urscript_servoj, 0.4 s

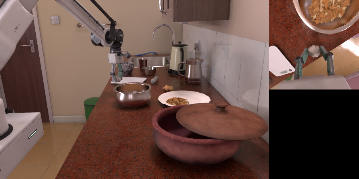R joints -60 46 125 0 90 90, 407 656 100, 0 0 -100, -49 -87 0, 43. Torso joints 360. Base. Camera 577 -679 452, -5 95 -30, 100 4 -4
servoj([-1.0492, 0.7957, 2.1865, 0.0010, 1.5714, 1.5665])
rq_move(168)
set_torso([0.360])
set_base([0.000, 0.000, 0.0000])

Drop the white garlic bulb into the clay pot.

servoj([-0.9453, 0.5985, 2.1279, 0.0010, 1.5715, 1.3850])
rq_move(176)
set_base([0.000, 0.000, -0.0001])
